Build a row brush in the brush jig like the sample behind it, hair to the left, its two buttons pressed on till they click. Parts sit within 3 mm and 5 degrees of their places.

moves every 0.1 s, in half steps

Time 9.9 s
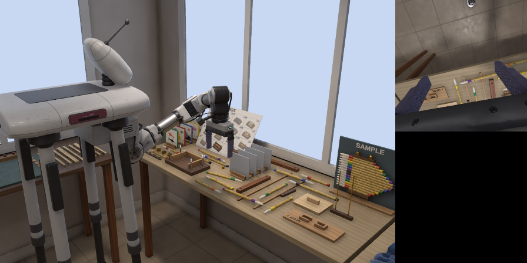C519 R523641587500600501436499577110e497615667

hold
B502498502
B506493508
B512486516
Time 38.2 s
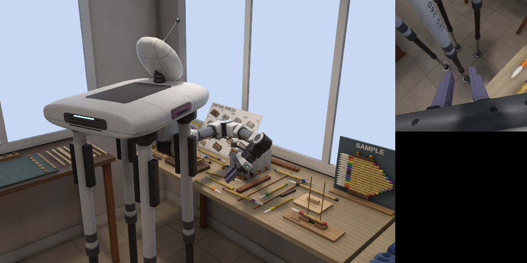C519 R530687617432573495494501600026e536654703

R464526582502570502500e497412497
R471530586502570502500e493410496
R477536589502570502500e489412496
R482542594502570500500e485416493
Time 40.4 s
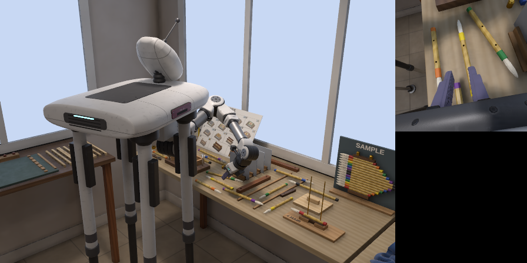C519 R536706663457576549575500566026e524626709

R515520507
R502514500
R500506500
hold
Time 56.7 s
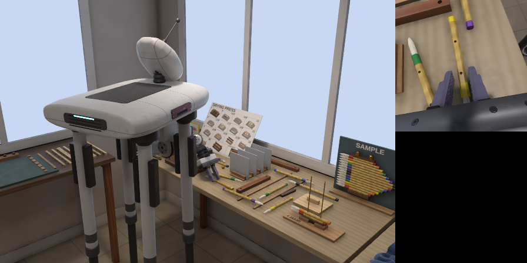C519 R525718678543576452425500434026e410677702

hold
hold
hold
hold
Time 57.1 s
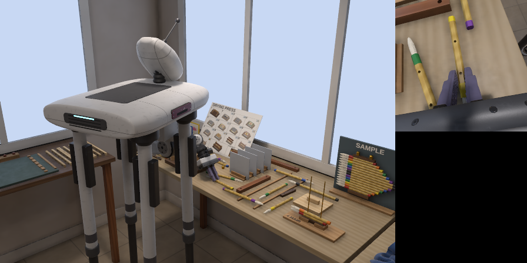C519 R525718678542577452425500434013e410676703

hold
R500492500
R500476500
R500448498
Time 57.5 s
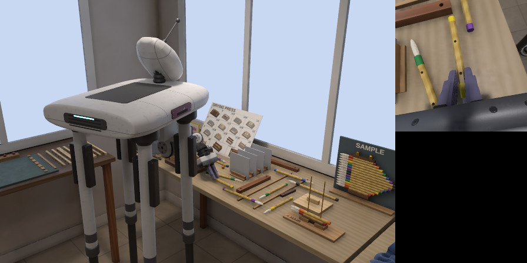C519 R525715678542577452425500434013e410676703

R503416497
R508392490
R516380481
R530384465498500498500
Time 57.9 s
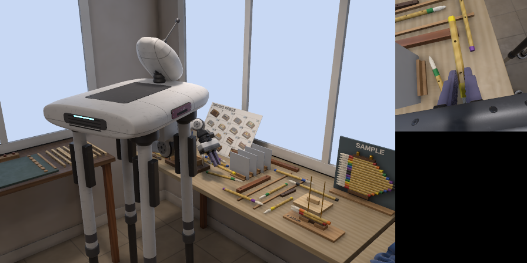C519 R527693676542577452425500434013e413666709

R546396446
R560414429
R570430419
R578444412
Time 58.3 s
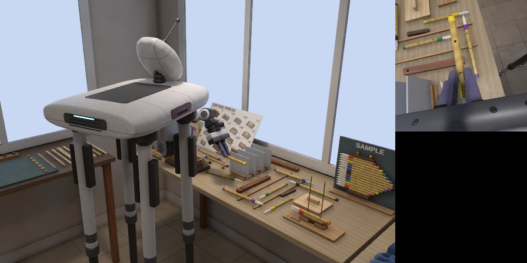C519 R539677661542577452425500434013e429652721

R581452409
R581458407
R584462405
R584466405
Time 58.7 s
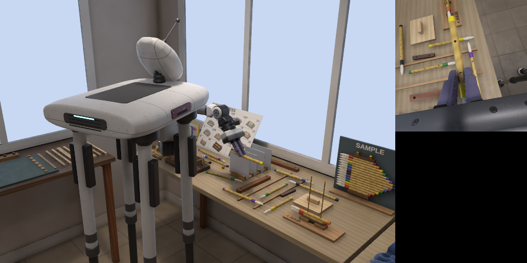C519 R556669643542577452425500434013e458633728

R584468405
R584470405e641428473
R586472406e648462468
R586472406e653498465
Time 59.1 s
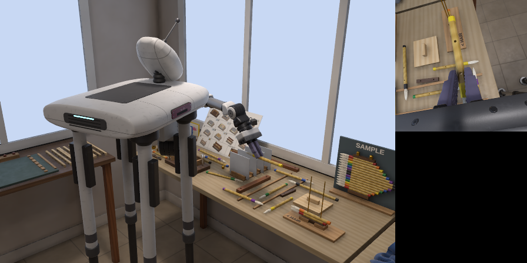C519 R572663624542577452425500434013e488620723

R586474406e647502454
R586476406e638508446
R584478405e627500433
R584480405e623512424
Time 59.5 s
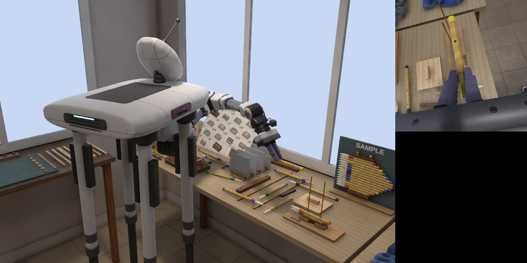C519 R589658604542577452425500434013e516621712

R586482406e611512419
R580492413498498498500e593508420
R569504425
R550514447
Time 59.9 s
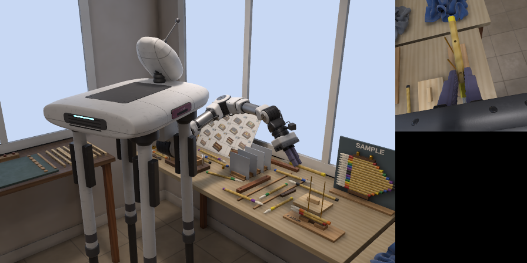C519 R604657587543577452425500433013e535622696

R528522475
R511522494
hold
hold
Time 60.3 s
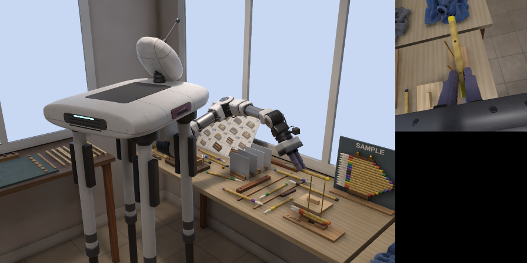C519 R606660585543576452426500433013e539623693

hold
R522504501
R545508499
R551512499
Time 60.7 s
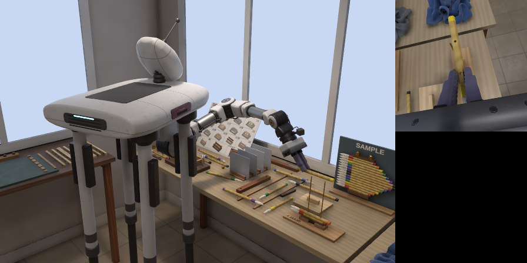C519 R610661585543577452426500433013e540624691

R542512497
R523510499
R508512500
R502512500
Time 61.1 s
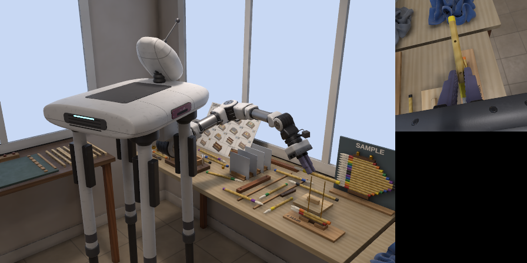C519 R616663585543577452426500433013e543626689

R500512500
R500510500
R500510500
R500508500
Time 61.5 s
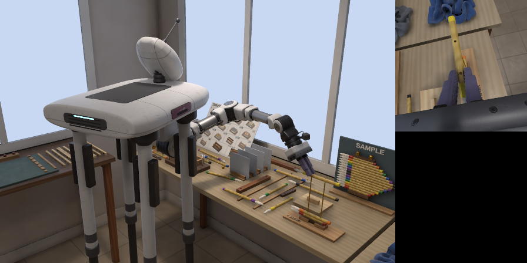C519 R616666585543577452426500433013e543627689

hold
hold
hold
R500516502
R500538500
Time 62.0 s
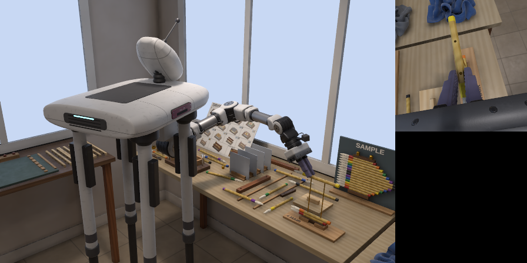C519 R616668585543577452426500433013e543628689

R500564500
R500578500
R500586500
R500588500
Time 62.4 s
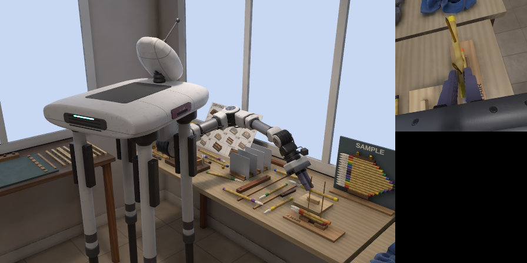C519 R616684585543577452426500433013e544634690

R500588500
R500586500
R500578500
R500566500
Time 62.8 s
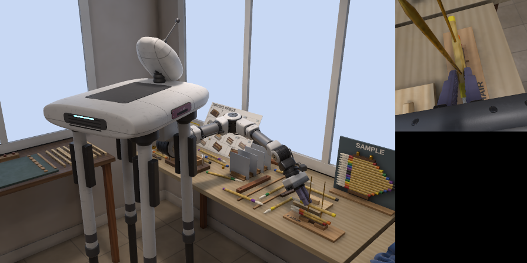C519 R616701584543576452425500433013e546643690

R500548500502500500500
R500530500
R500514500
R500504500
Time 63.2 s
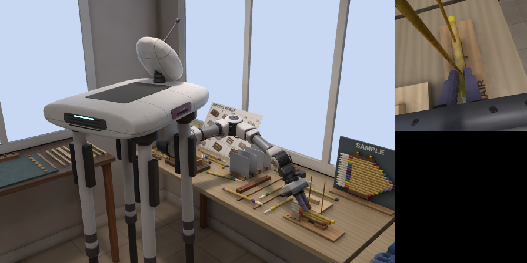C519 R616707584543577452425500433013e546646690

hold
hold
R500500500500502500513
hold
hold
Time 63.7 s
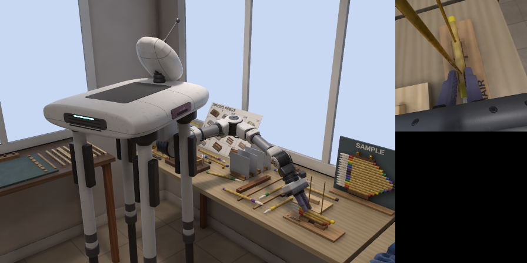C519 R616707584542577452425500434023e546647690

hold
hold
hold
R495494505
R489484514
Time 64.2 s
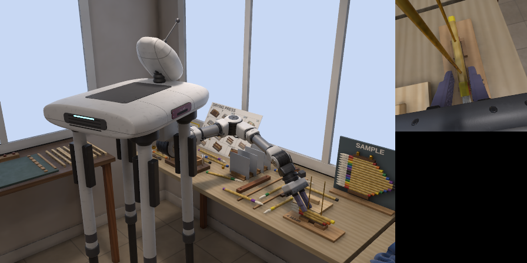C519 R615706585542577452425500434026e546646690

R477466530500494500500
R467448550500486500500
R460438565500472500500
R461436576500454500500
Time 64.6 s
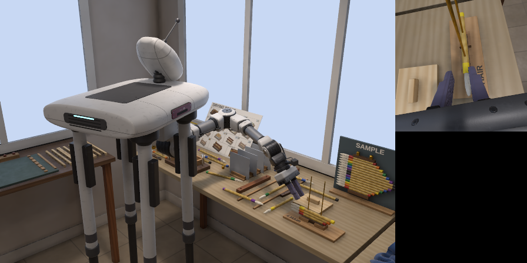C519 R608695596549577459435500424026e539640698

R463444576500440502500
R466456574500436500500
R468470573500434500500
R468480575500434500500
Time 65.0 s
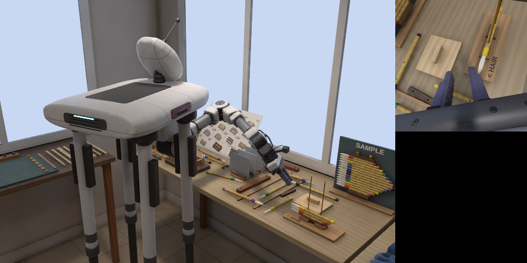C519 R602687609561577480469500405026e532631704

R468494575500434500500
R466510573500434500500
R467526571500434500500
R465536570500434500500e511494486
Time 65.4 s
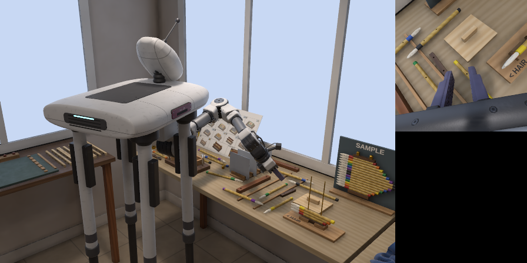C519 R595689626563576512520499402026e531628704

R465546570500434500500e518508483
R463556570500434502500e519518488
R464566562500442502500e521532490
R471570551502452500500e520538494
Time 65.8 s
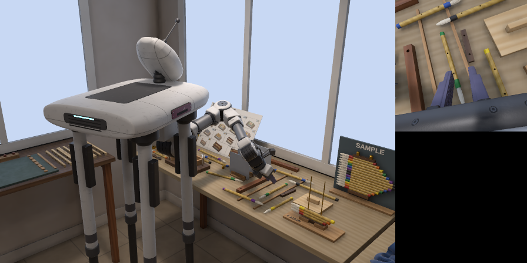C519 R587701639552577537559499419026e534631702

R481562533502470500500
R491546514500486500500
R497526503
hold
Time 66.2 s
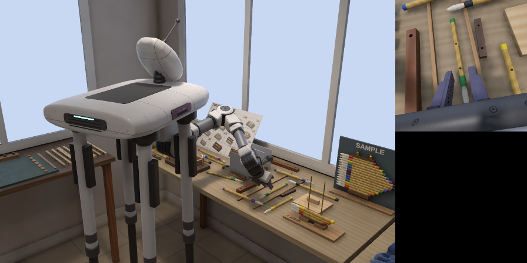C519 R585709642548577542567499425026e536637701

hold
hold
R513512517
R522524529502502500500
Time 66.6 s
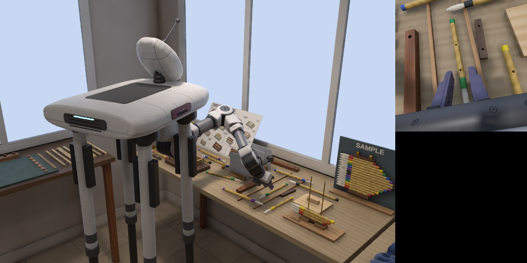C519 R587711644548577542566500425026e536637702

R517534524
R507536508
R502532500
R500524500
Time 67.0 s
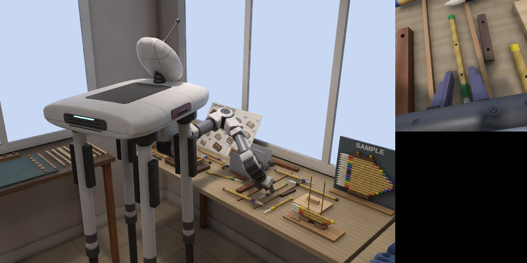C519 R589717646548576543566500425026e535641703

R500516500
R500510500
hold
R500502500
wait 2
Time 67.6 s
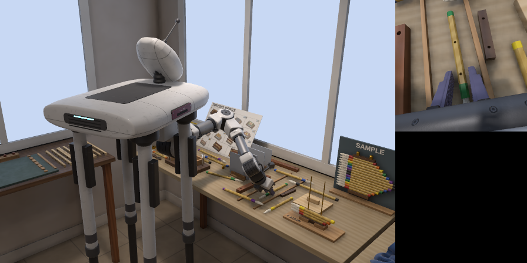C519 R589719646548576543566500425026e536642702

R500500500500500500474
hold
hold
hold
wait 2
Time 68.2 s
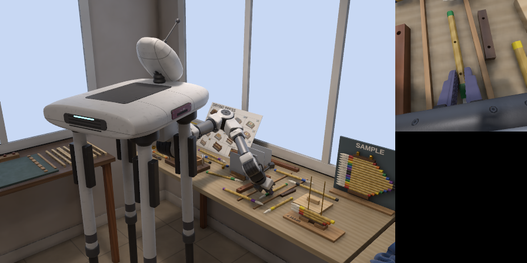C519 R589719646548576543566500425013e536642702

R500496500
R500484498
R501466494500502500500
R506438481500514500500
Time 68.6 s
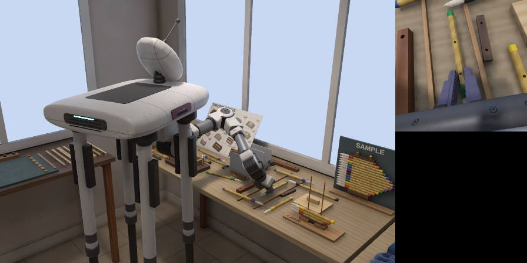C519 R589715646549577542565500424013e535640702

R513412466500530500500e480440506
R519396451500546500500e472430508
R521392441500556500500e465434513
R522396437500562500500
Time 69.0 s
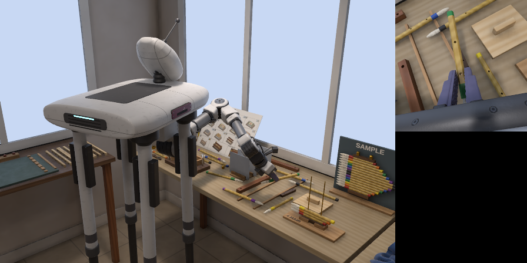C519 R593694635560577523536500407013e530628704

R520402437500564500500
R520408435500566500500
R520412433500566500500
R519416428500566500500
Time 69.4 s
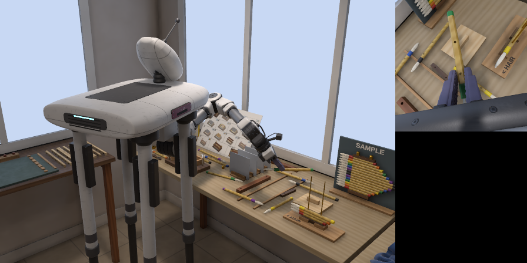C519 R597675622564577495491501400013e524622707

R520418425498566500500
R522422417498566500500
R524428409500566500500
R526442397500562498500
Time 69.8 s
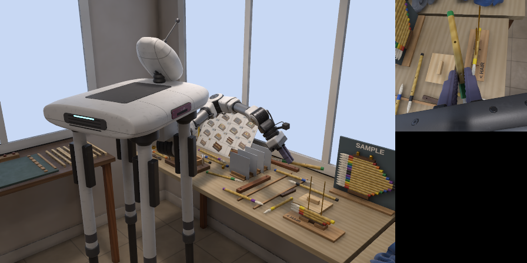C519 R601659604554577466447500415013e527622705

R529456392500556498500
R527482403500544500500
R520508425500530500500
R511524459
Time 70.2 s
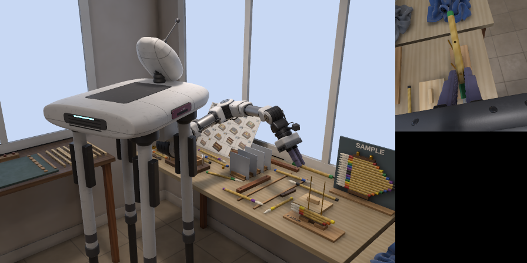C519 R606657586543577453426500433013e539626694

R503526484498506498500
R500516500
R500508502500500500500
R500500500
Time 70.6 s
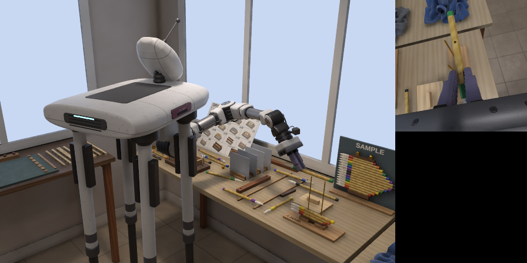C519 R606660586543577452425500433013e540628693

hold
hold
hold
R523504499
R546508497
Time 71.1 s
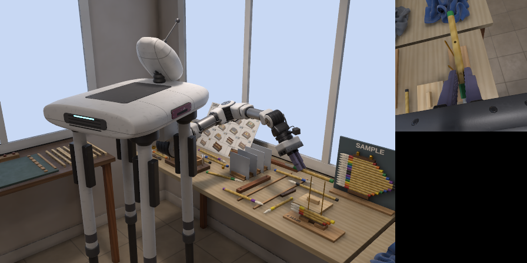C519 R607660585543577452426500433013e541628692

R552510495
R542510497
R523510499
R510512500
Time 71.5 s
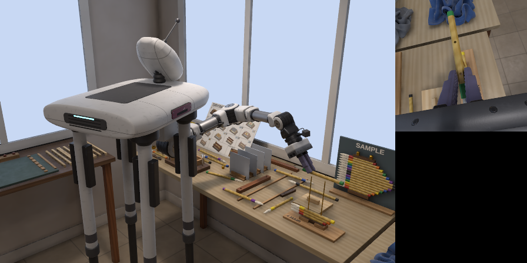C519 R616663585543577452426500433013e544631688

R502512500
R500512500
R500512500
R500512500500502500500
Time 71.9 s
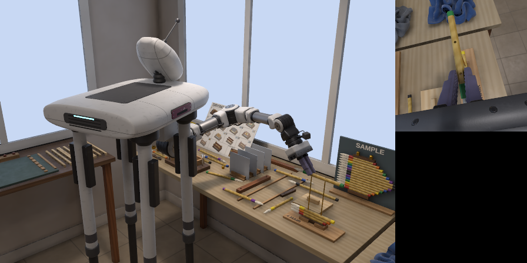C519 R616665585543577452426500433013e544632689

hold
hold
hold
R500500500
R500504500
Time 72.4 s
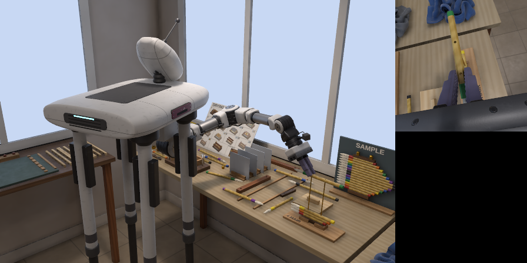C519 R616666585542577452425500434013e544633689

R500522500
R500544500
R500572500
R500594500
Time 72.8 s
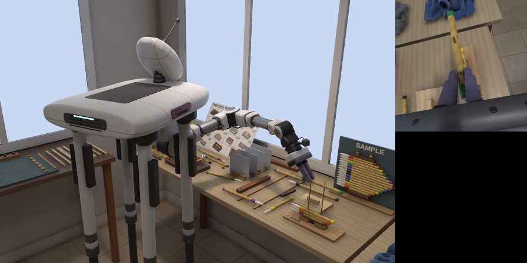C519 R616674584542577452425500434013e545636690

R500604500
R500604500
R500594500
R498580500
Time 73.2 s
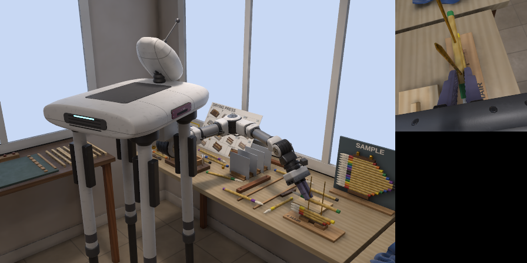C519 R616693584542577452425500434013e546646690

R498556500
R498536500
R500516500
hold
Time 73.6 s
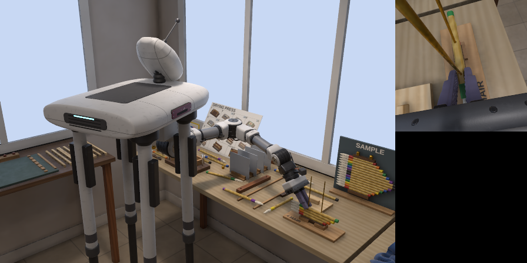C519 R616703584542577452425500434013e546651690

hold
hold
R500500500500500500513
hold
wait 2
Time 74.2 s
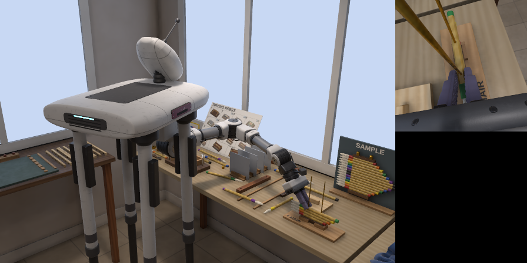C519 R616703584542577452425500434020e546651690

hold
hold
R495494505
R488484516
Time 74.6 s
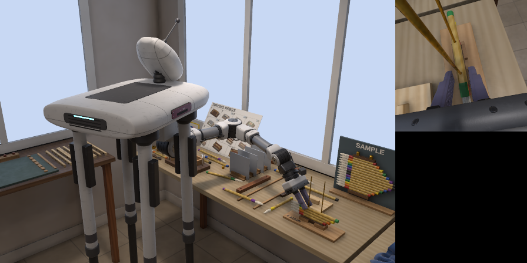C519 R615703585542577452425500434026e546651691

R474472537
R458464563
R445458586
R440458600502500500500
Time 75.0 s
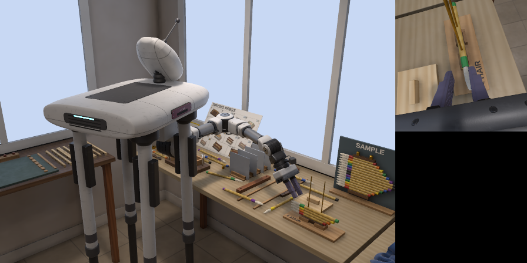C519 R608696596543577452425500434026e537647702

R437460603502500502500
R435464605503500503500
R436466609503502503500
R436468609503502503500
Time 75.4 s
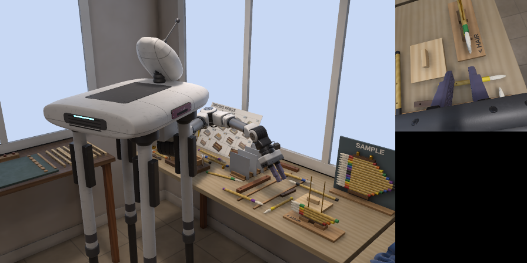C519 R593687620542578453425501434026e517643718

R436470609503500505500
R436474609
R435476611503500505500
R435478611
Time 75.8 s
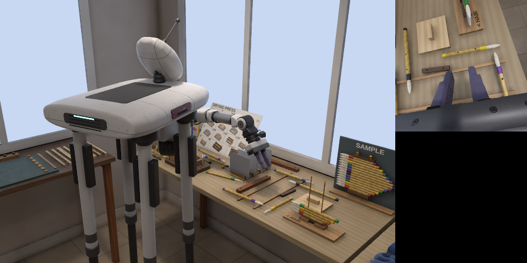C519 R582683640540579455425500434026e492643728

R435480611503502503500
R435484613503502503500
R435486613503500505500
R435490613503500505500
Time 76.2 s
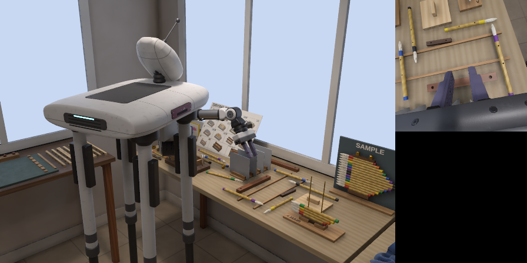C519 R569679662539581456425500434026e468647731

R433494613
R435498615503500503500
R435502615503500503500
R435506615503500505500
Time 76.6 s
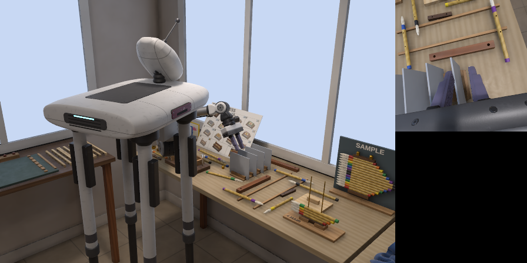C519 R554678688537583458425500434026e448652728

R435510615503500505500
R435512615503500503500
R435516613503500503500
R435520611503500503500
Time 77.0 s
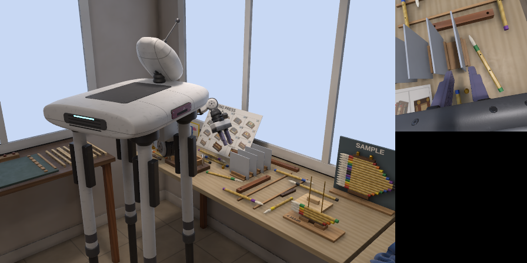C519 R541681711536584460425500434026e435657723

R435524611503500503500
R435528611503500503500
R438532609503500503500
R438536609503500503500
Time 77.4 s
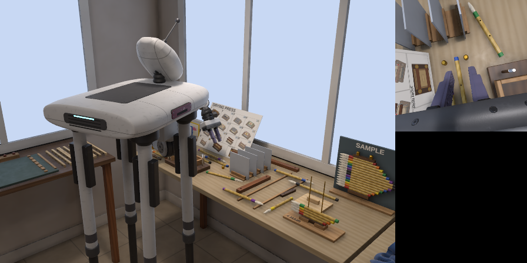C519 R528687734534585461425500434026e429660720

R441546604503500503500
R445562597
R457576575502500502500
R474582546
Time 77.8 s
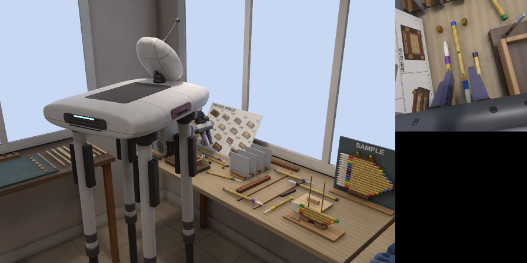C519 R518700751533586461425500434026e428664719

R490572518
R497552505
R500528502
R502512500
